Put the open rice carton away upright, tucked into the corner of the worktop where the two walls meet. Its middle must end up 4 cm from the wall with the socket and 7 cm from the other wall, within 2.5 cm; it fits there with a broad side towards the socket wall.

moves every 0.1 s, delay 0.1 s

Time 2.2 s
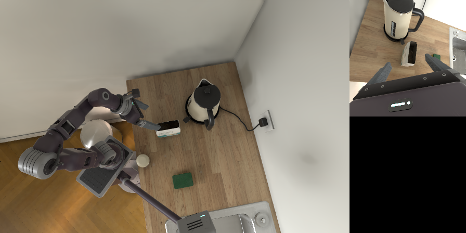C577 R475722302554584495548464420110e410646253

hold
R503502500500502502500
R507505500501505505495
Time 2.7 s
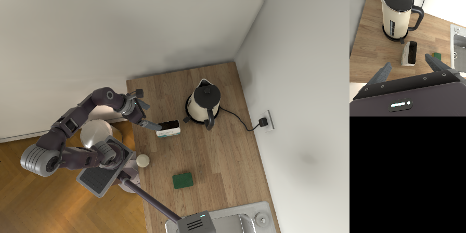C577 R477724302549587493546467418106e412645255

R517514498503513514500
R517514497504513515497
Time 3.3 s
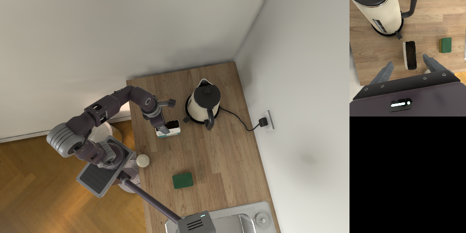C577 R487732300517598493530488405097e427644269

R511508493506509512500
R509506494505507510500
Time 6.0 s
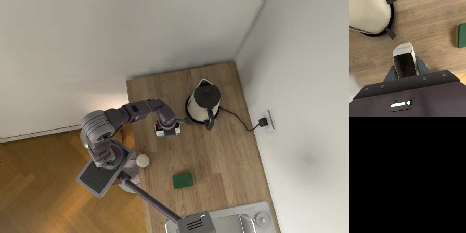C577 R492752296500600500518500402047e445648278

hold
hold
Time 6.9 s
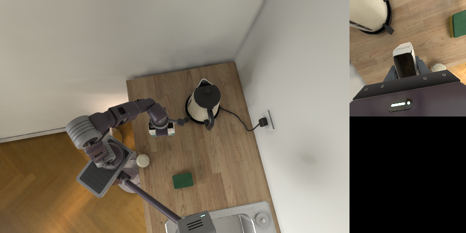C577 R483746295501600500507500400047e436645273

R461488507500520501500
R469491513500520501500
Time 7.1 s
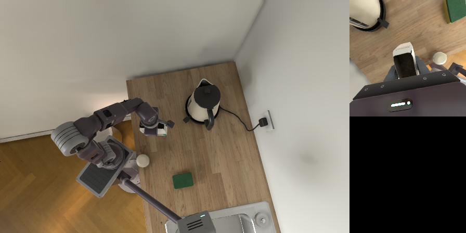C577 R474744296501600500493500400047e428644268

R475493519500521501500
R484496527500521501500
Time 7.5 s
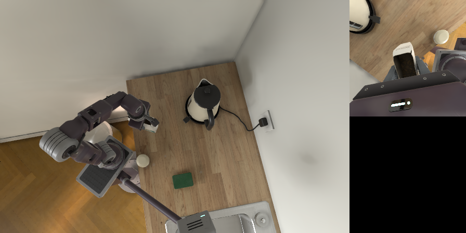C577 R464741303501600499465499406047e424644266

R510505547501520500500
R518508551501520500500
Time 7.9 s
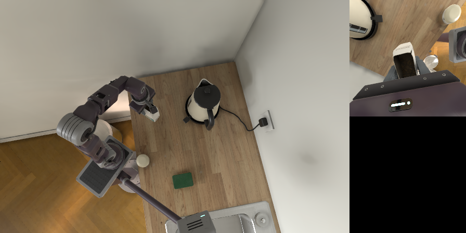C577 R467743320500600499440499420047e434646278

R529509552501519500500
R532508551501520499500
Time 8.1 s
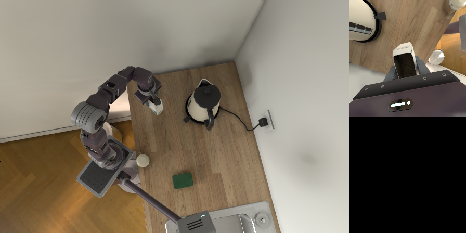C577 R472746331500600499429499429047e440649287

R535507548501520499500
R539505545502520499500
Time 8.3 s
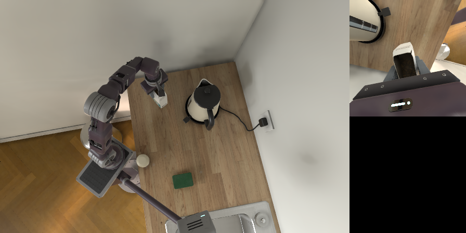C577 R478747341499600498420499440047e446654296

R543503542502521499500
R545503537501520499500
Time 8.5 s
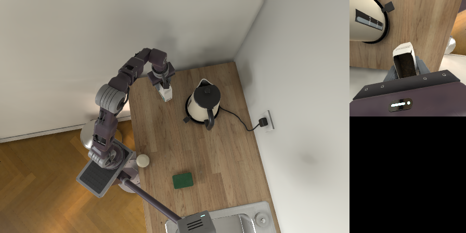C577 R485749350499600499413499451047e452659304

R542504532501518499500
R537509526501515499500
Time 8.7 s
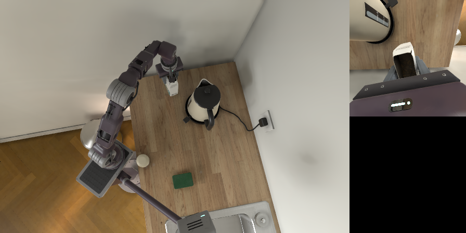C577 R494749358499600499407499464047e457667311

R529513520502512499500
R518516512501507499500
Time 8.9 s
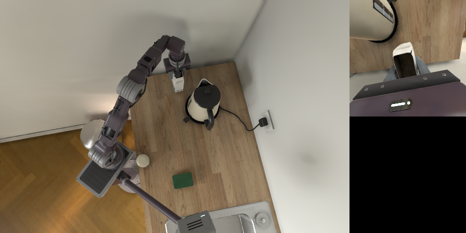C577 R501751363499600499403499475047e462675316

R509516506501503499529
R502510502
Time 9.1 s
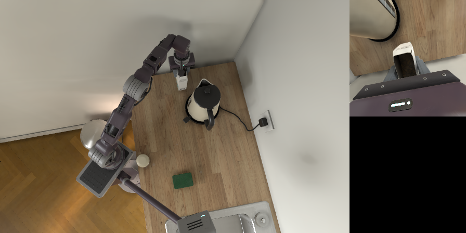C577 R506754366500600500402500481047e465680319

R501504500
hold
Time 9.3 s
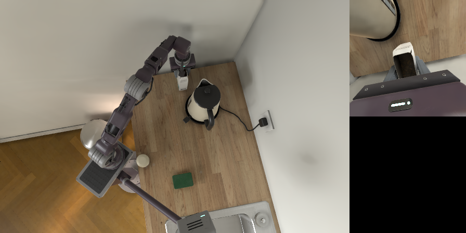C577 R506757366500600500402500481047e465681320

hold
hold
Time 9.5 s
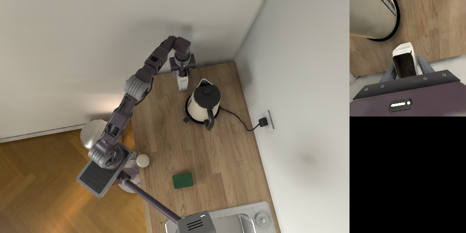C577 R506757366500600500402500481072e465681320

hold
hold
R501492493501503500500
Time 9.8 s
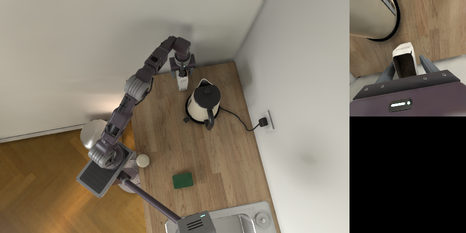C577 R506757366500600500402500481076e465681320

R503484484502506499500
R505474474504509497500
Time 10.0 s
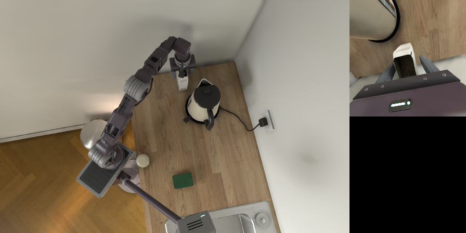C577 R507755364501600501401501484076e465680319

R506470469506511496497
R503473472507514495500
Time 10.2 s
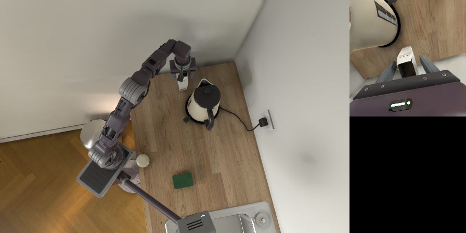C577 R508750359503600504401504490076e463673314

R500482479506517496500
R497491487506518496500
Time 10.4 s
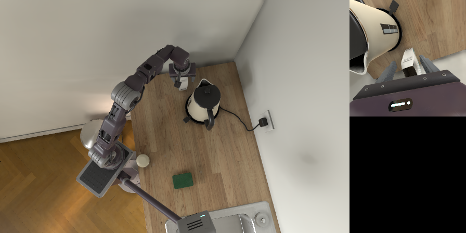C577 R508745353508599509400508501076e460665307

R495496492506518495500
R494500496506517495497
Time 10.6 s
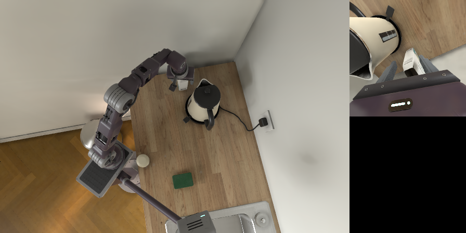C577 R507743351512598513402510515073e456661303

R494502498506517495496
R493504499506518495500
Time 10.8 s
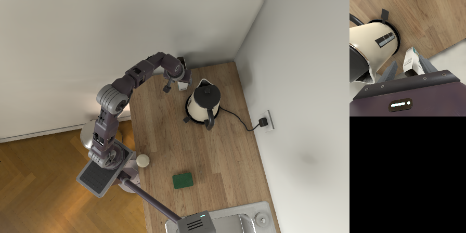C577 R506743350517597515405513527069e451658302

R492504501506518494500
R492505502506518494500
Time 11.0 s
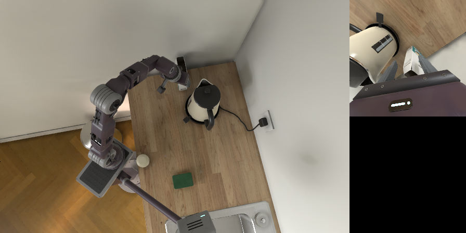C577 R505744350523596517410515540069e447656301

R493507502506517495495
R492508502506517495500
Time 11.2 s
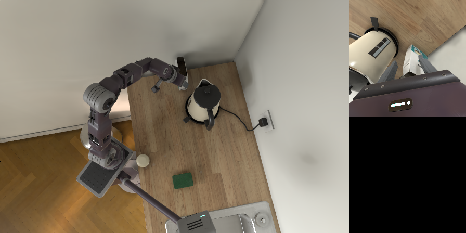C577 R503745351529594518416516552064e443655302

R492508503506517495500
R492509504507518495500
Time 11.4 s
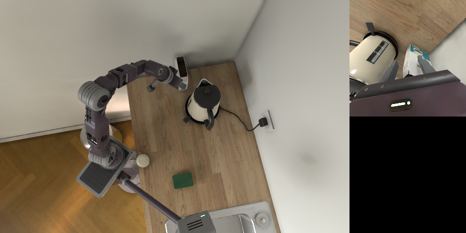C577 R502747351535592518423517562064e439655303

R492510504507518494496
R491511504507518494500
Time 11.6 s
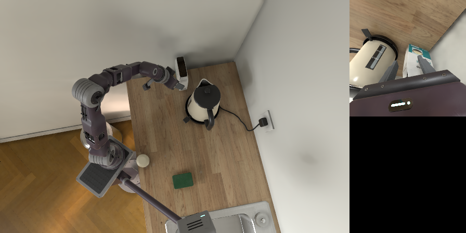C577 R500749352540590518433516572060e434656306

R492511505507517494497
R492513506507517494500
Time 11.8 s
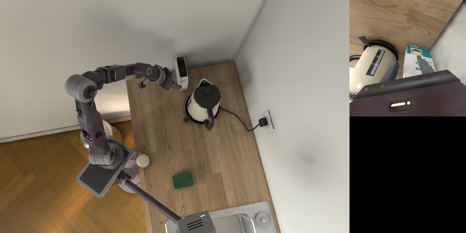C577 R498751353546587517443515581057e427658310

R492516508508517494496
R491520510509516493500
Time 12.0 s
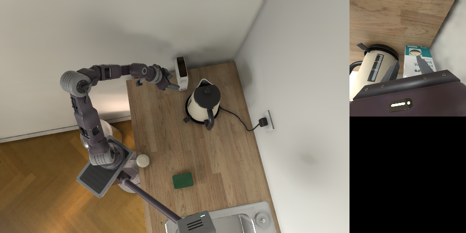C577 R497754354552584515454513588053e420661315

R492523513509515492495
R493529517510514492500
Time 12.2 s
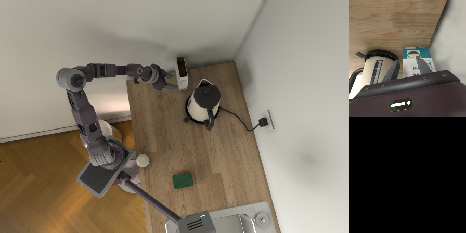C577 R495758356557581514464509593048e413667321

R494534521510512492500
R495530519509508493500
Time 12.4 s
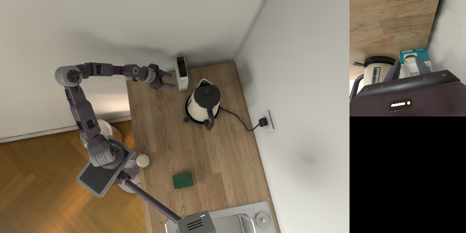C577 R494765360563576514474503597048e405677328

R496522514507505495500
R498512507504503497500
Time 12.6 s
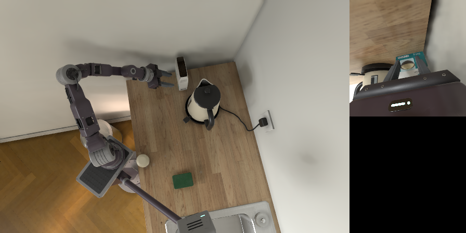C577 R493770364568572515480499598048e399688334

R499505502501501499497
hold
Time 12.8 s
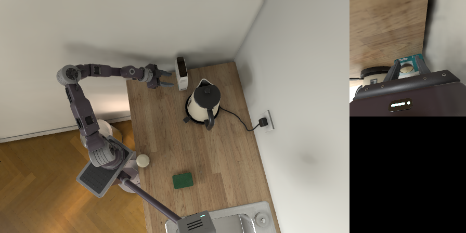C577 R493772365569570515482497598048e397693336

hold
hold
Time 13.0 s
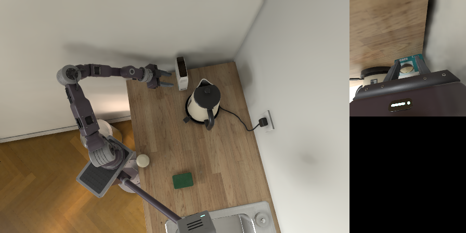C577 R492772365569571515481497598046e396693336

R500500500
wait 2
R507500502
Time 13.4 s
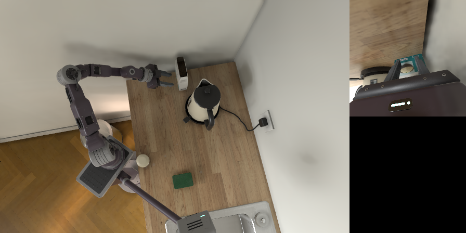C577 R492772365569571515481497598045e397693336

R514500503
R519500503
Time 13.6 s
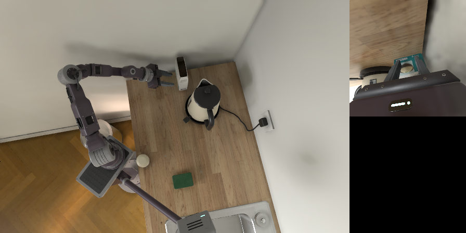C577 R494772365569571515481497598045e397693336

R520500504
R525500505
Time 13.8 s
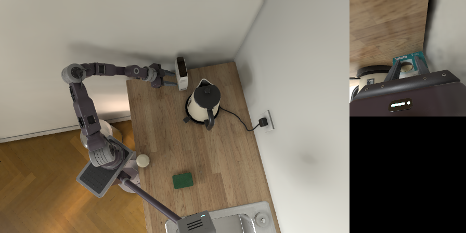C577 R498772366569571515481497598045e401693337

R531500506
R537499507
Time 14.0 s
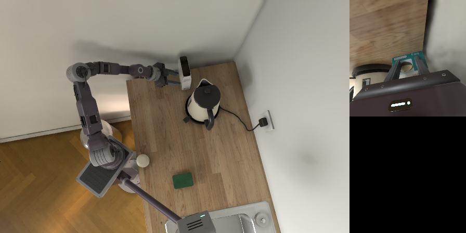C577 R503772367569571515481497598045e405693339

R540499508
R542499508
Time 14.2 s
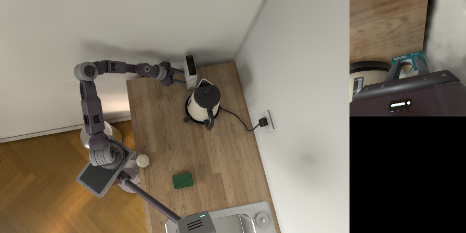C577 R511772369569571515481498598045e412694340

R542500508
R543500508
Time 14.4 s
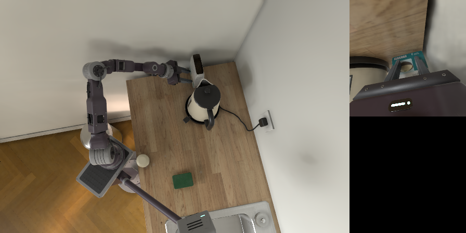C577 R519772370569571515482498598045e420695341

R542500508
R542500508
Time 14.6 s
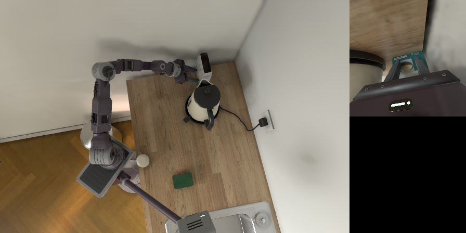C577 R528772372569571515482498598045e429696342

R542500508
R543500508
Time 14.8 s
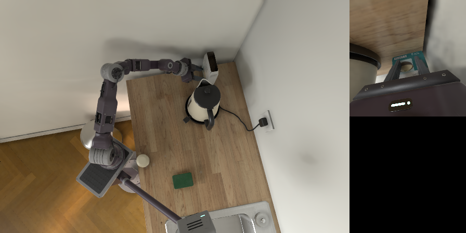C577 R537772374569571515482498598045e437698341

R542500509
R542500509
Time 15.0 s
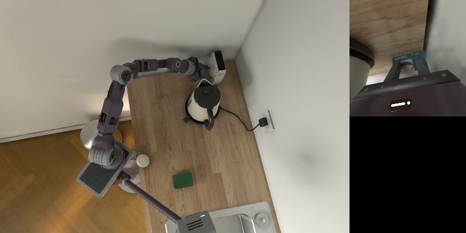C577 R545772375569571514482498598045e445700340

R539501508
R536500506
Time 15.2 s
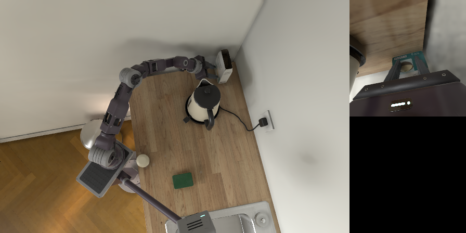C577 R554772377569571514482498598045e454704339

R529500506
R521500505
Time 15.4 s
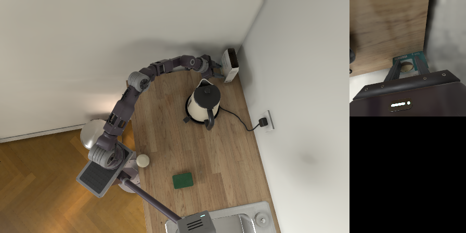C577 R560772378569571514482498598045e462708336

R513500503
R508500502
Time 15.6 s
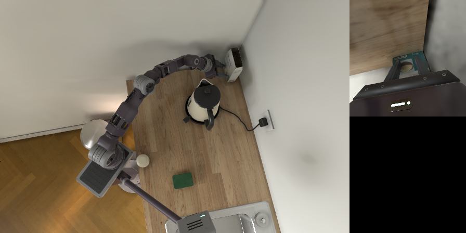C577 R564772379569571515482498598045e467713335

R506500501
hold
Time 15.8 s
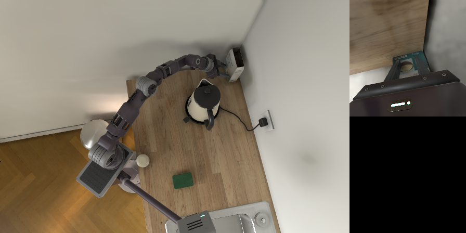C577 R566772379569571515481497598045e469714334

hold
hold
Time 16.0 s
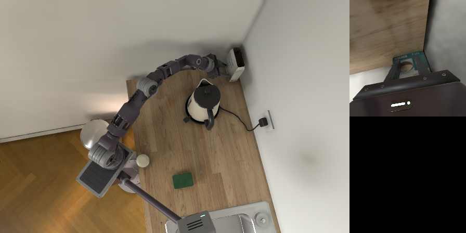C577 R566772379569571515481497598045e470715333

hold
R488497499500500500505
R475493496500500500519
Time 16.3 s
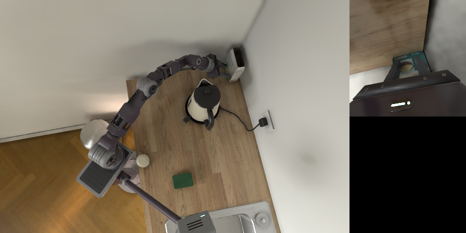C577 R566772379569571515481497598045e470715333

R462485493
R456478489500500500538
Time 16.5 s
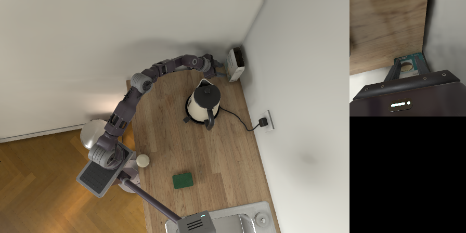C577 R560770378569570515481497598045e464709335

R456472488
R460469489499501501528
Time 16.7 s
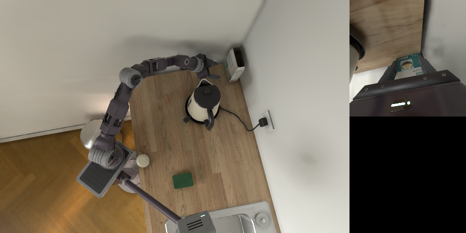C577 R551765376569570516481497598077e455700337

R468473491
R476480493
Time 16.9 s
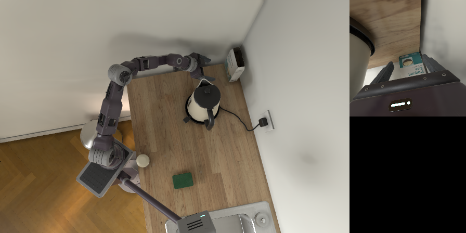C577 R543759374569570516481497598094e446692337

R487489496
R495495499
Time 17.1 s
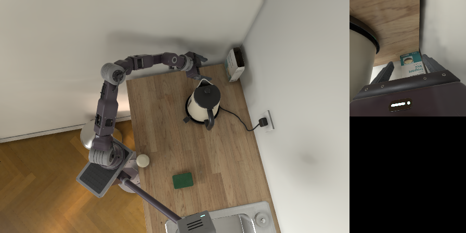C577 R539755372569571515481497598094e441687336

hold
hold
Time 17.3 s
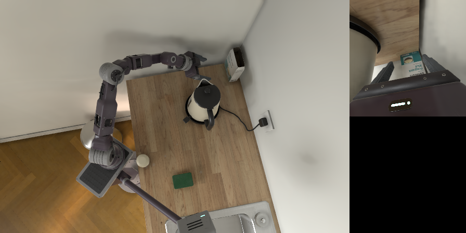C577 R538755372569571515481497598094e440686335

hold
hold
